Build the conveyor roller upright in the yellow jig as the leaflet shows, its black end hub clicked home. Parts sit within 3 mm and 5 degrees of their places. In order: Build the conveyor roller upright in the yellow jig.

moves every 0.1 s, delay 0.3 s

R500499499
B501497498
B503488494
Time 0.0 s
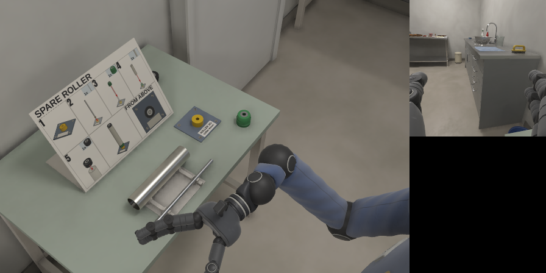C551 R486720345426507433433501575152t500408677i515590678m485590678e612802414

B505477488
R502499501 B508466482
B510457476
B512449472
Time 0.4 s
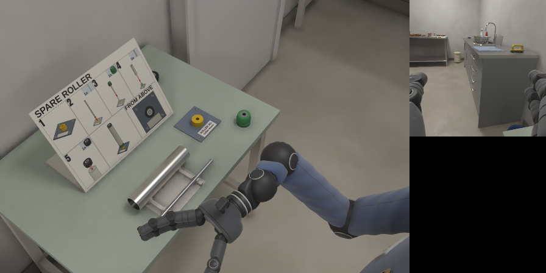C551 R487720349425507434434501575152t500408677i515590678m485590678e614802416

B513444470
B513441468
B513440468
B513443469
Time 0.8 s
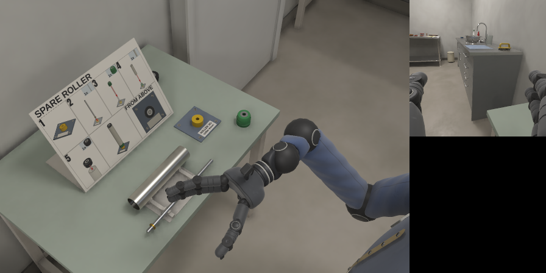C551 R499720371421507439439501579152t500408677i515590678m485590678e630802430

B512449472
B510456476
B508465482
B506477488
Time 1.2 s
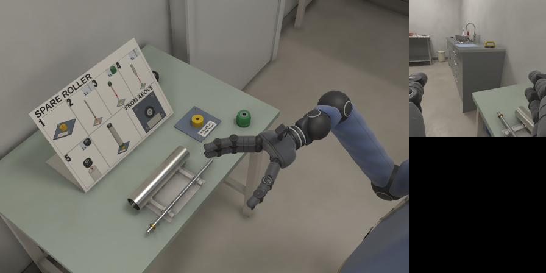C551 R522720405415507447447501585152t500408677i515590678m485590678e655802449

B503489494
hold
hold
hold
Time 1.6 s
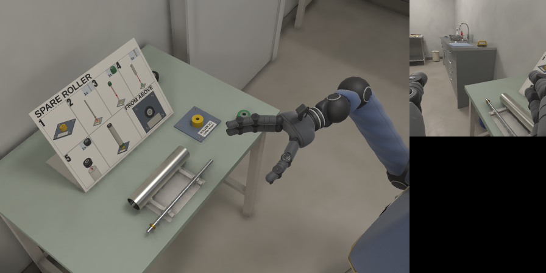C551 R534720420413507451451501587152t500408677i515590678m485590678e670802459

hold
R501500500
R499503498e501504500
R499509498e500511500
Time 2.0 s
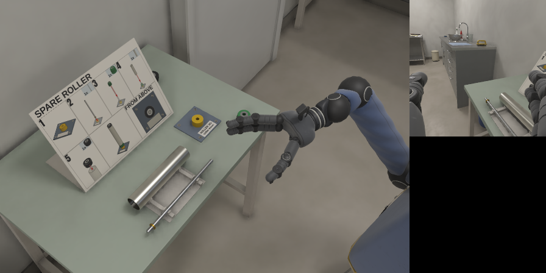C551 R533720420413507452452501587152t500408677i515590678m485590678e672802460

R499516498e500518501
R500521499e502522500
R500526499e505524497
R500525499e505523497
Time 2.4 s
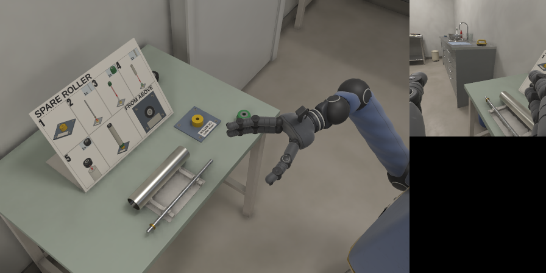C551 R533723420413507452452501587152t500408677i515590678m485590678e672804460

R500523498e502522499
R500522498e501522499
R499522498e501522499
R499520499e500521501
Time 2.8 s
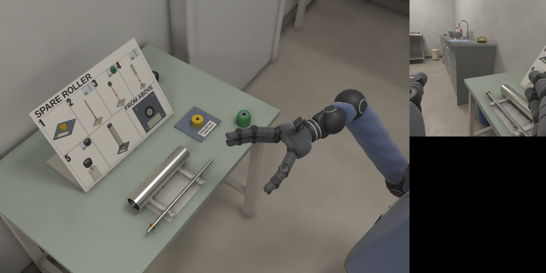C551 R533734420413507452451501587152t500408677i515590678m485590678e673814459

R500519499e500521502
R500520499e501521502
R500522498e502522500
R500521498e501522500
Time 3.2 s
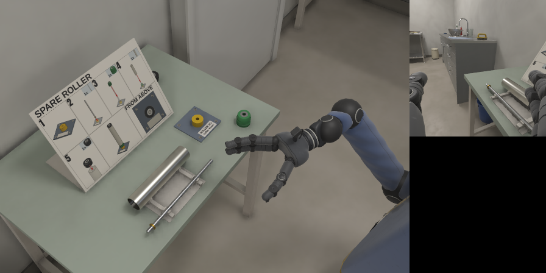C551 R533743420413507452451501587152t500408677i515590678m485590678e673823458

R500520499e500521500
R499520499e500521501
R499520499e501521501
R500520499e501521501
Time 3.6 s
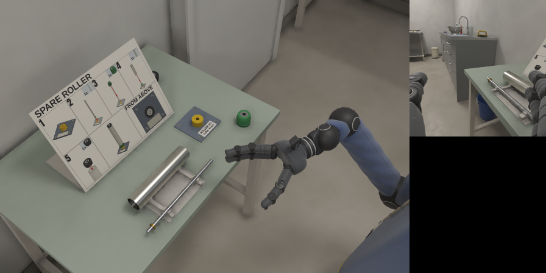C551 R533752420413507452452501587152t500408677i515590678m485590678e673832459

R500517499e499520503
R500512498e496516505
hold
hold
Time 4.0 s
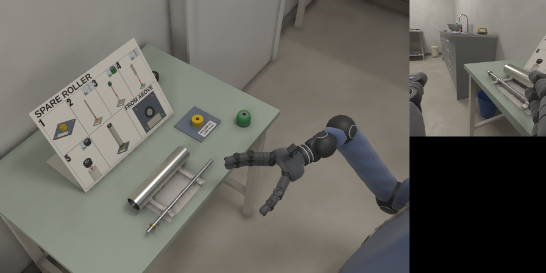C551 R533761420413507452451501587152t500408677i515590678m485590678e673841459

hold
hold
hold
R490495501510499501500t500502500i500498500m500498500
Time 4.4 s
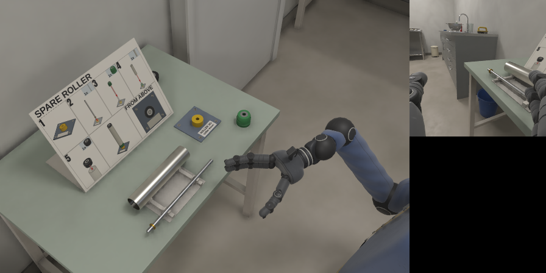C551 R533763420413507452451501587152t500408677i515590678m485590678e671845460

R482490503520497503500t500511500i500489500m500489500
R480488503529495505500t500512500i500488500m500488500
R483490502533493505500t500511499i500489499m500489499
R485490501536491505500t500508499i500490499m500490499e461454553
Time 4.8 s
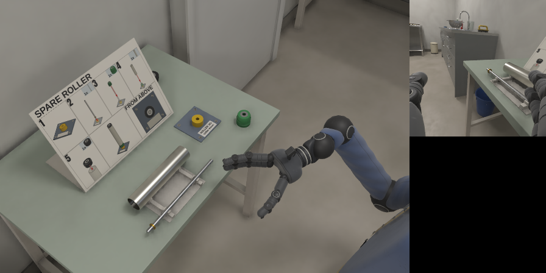C551 R531762420413510451451492587152t500409677i515589678m485589678e669844462

R485490501536490505500t500506500i500489500m500489500
R485491501535489505500t500506500i500488500m500488500
R485490501534487505500t500506500i500488500m500488500
R485491502534485505500t500507500i500488500m500488500
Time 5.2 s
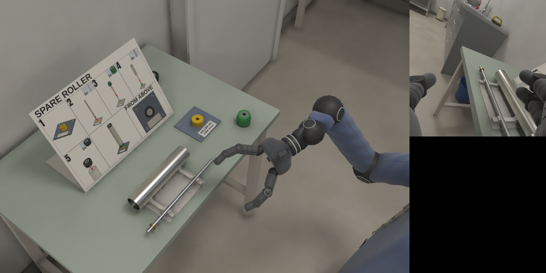C551 R524759422417526451445450567127t500424676i515573678m485573678e654828483

R485492501533484504500t500508500i500488500m500488500
R484492501532483504500t500508500i500488500m500488500
R484492501531481504500t500509500i500488500m500488500e472439528
R484492501530480504500t500509500i500488500m500488500e478434529
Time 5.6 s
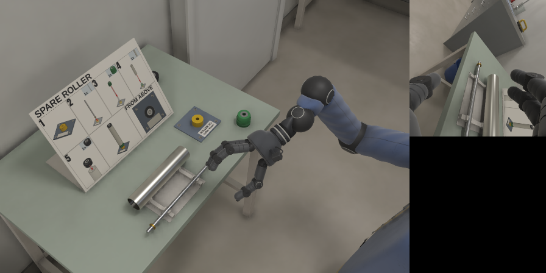C551 R518756423422541452442424529108t500430677i515561678m485561678e638806500

R484493501529479504500t500510500i500488500m500488500e482433527
R484493501529477504500t500510500i500488500m500488500e482433522
R483494501528476504500t500510500i500488500m500488500e481433516
R483495500526475503500t500511500i500488500m500488500e481436511
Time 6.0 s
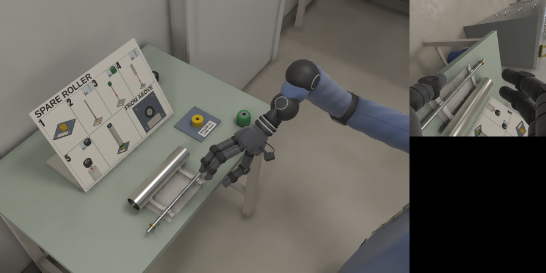C551 R511753424433559456448419471081t500442677i515545678m485545678e626781512

R483496500526474502500t500512500i500494500m500494500e481437507
R483497501525473502500t500512500i500495500m500495500e480437502
R483497501523472502500t500512500i500496500m500496500e481441498
R483498500522471502500t500512500i500497500m500497500e481445494
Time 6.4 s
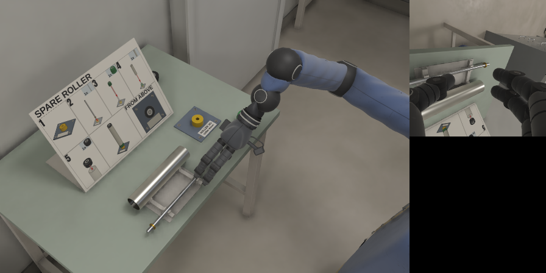C551 R504752424445573460471438427054t500454677i515531678m485531678e618753519

R483499500521469501500t500507498i500493498m500493498e479444490
R483501500520469500500t500503500i500499500m500499500e478446486
R483503501519469500500t500506498i500496499m500496499e479447483
R484503499517468500500t500513497i500492498m500492498e479450480
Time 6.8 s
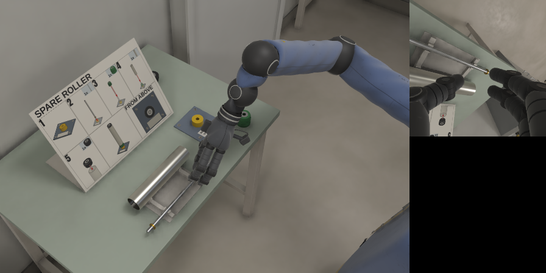C551 R498752425458584466509467406036t500469677i515527678m485527678e609727518

R485506499516467499500t500501500i500499500m500499500e478451476
R485508499514467498500t500497502i500504501m500504501e480444473
R485513499512469498500e483437469
R489520499509478499500t500497501e491450476
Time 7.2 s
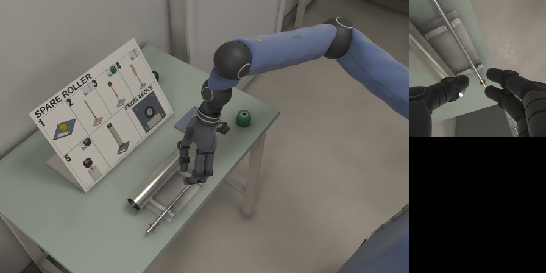C551 R491754426473592473552490415020t500478674i515521676m485521676e600705511

R494526500505489500500e497469486
R499520500e500487495
R501508500
hold
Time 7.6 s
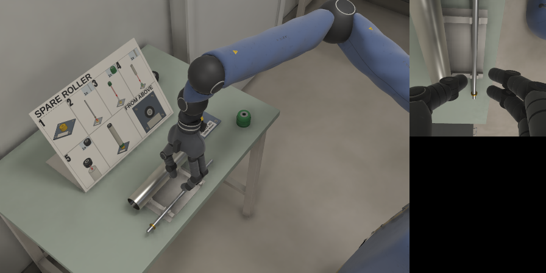C551 R486761426485597480580500440031t500472677i515526678m485526678e593681499

R501498499500500500500
R500499499
hold
R500501499
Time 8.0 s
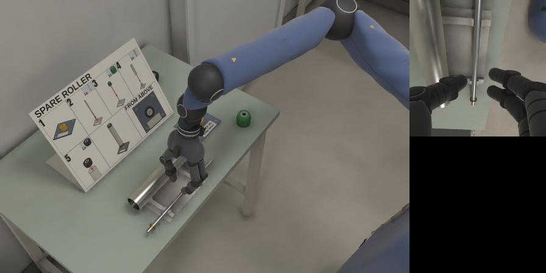C551 R486765427485597480581500441032t500472677i515526678m485526678e593677497

R500511501503500498500e494488489
R499525503507500495500e486483478
R499532502507500495500e482494479
R499533501505500497500t500503500i500497500m500497500
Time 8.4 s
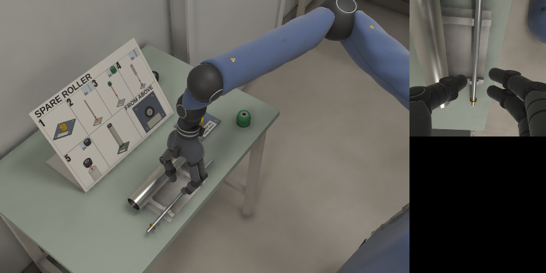C551 R486766427486597480581500441032t500472677i515526678m485526678e593677497

R500527501t500506498i500496499m500496499
R501521500t500502500i500498500m500498500
R501511499t500506498i500495499m500495499
R501503499501500500500t500514495i500489497m500489497
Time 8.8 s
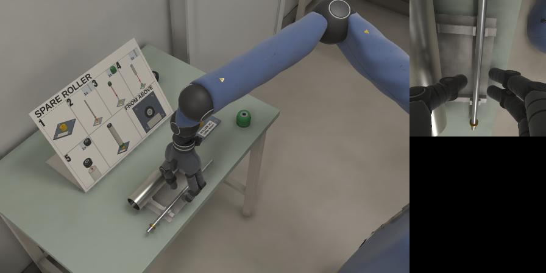C551 R485779428492599489581500441029t500473676i515525678m485525678e587674490

Rt500501500i500499500m500499500
R500499499t500505499i500495499m500495499
Rt500511496i500492497m500492497
Rt500523489i500482493m500482493
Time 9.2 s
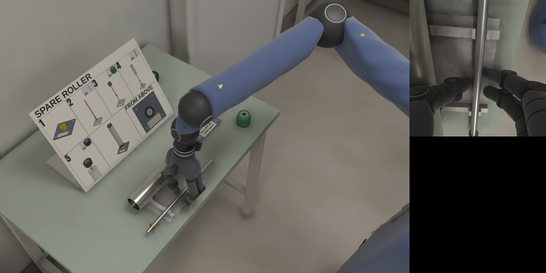C551 R485783428492599489581500441012t500483673i515518676m485518676e586678490

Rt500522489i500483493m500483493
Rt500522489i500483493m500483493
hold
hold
